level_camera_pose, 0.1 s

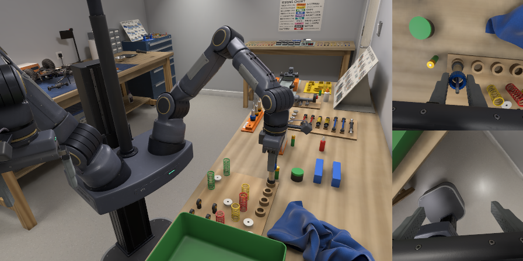R -345 335 426, 1 100 0, -92 1 -40, 110. L 213 497 699, 0 100 0, -45 0 -89, 28. Base. Camera 589, -3 45 89, 100 7 0
R414584357501600500408501460110 L553624425500600500455500411028 B500500500

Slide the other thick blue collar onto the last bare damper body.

L553629425500600500455500411022
